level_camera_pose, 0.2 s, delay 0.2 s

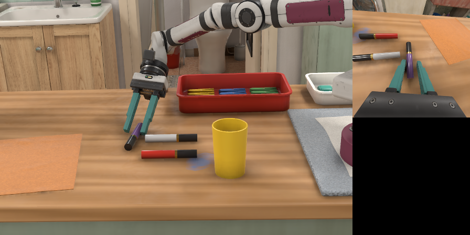R -113 472 1091, -27 63 -73, -95 -7 29, 30. Camera 490, -2 38 92, 100 4 0
R472618523473563427405493529030

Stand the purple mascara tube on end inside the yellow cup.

R472618525473563427405492529030
